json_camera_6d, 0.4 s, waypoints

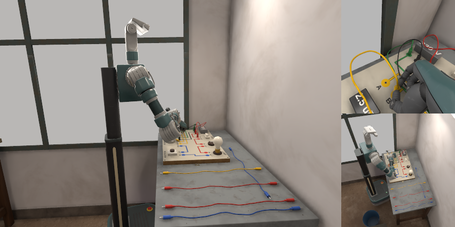R 59 143 1536, -21 81 55, 84 -14 53, 1, tips 19 34 107, 18 57 108, 6 45 63, -10 43 56, -22 42 51. Base. Camera 1323, -2 -98 -22
{"arm": {"position": [0.059, 0.143, 1.536], "rotation": [-0.504, -0.568, 0.650, 0.839, -0.142, 0.526], "gripper": 0.001, "thumb": [0.019, 0.034, 0.107], "index": [0.018, 0.057, 0.108], "middle": [0.006, 0.045, 0.063], "ring": [-0.010, 0.043, 0.056], "little": [-0.022, 0.042, 0.051]}, "base": [0.000, 0.000, 0.000]}

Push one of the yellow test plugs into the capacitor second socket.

{"arm": {"position": [0.060, 0.145, 1.534], "rotation": [-0.522, -0.488, 0.699, 0.838, -0.142, 0.526], "gripper": 0.000, "thumb": [0.020, 0.054, 0.095], "index": [0.023, 0.039, 0.096], "middle": [0.006, 0.045, 0.063], "ring": [-0.010, 0.044, 0.055], "little": [-0.021, 0.042, 0.051]}, "base": [0.000, 0.000, 0.000]}
